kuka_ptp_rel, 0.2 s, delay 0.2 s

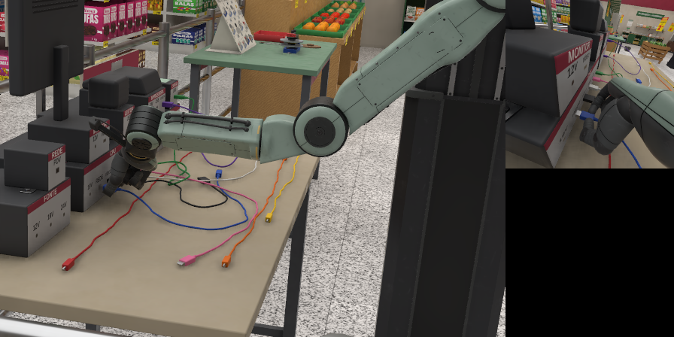R joints 89 38 52 -44 -71 109, -47 -736 24, -6 -44 -89, -100 3 5, 3, tips 24 40 128, 24 69 131, 8 54 75, -14 52 67. Torso joints 654. Base. Camera 1489 -181 574, -95 -15 -28, -18 98 7

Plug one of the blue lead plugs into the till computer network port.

PTP_REL {A1 -0.38, A2 1.15, A3 -2.45, A4 -1.24, A5 -0.44, A6 3.72}
GRIP(0.0)
SET_thumb({thumb_x 0.5, thumb_y 1.2, thumb_z -1.0})
SET_index({index_x 0.8, index_y -2.4, index_z -1.9})
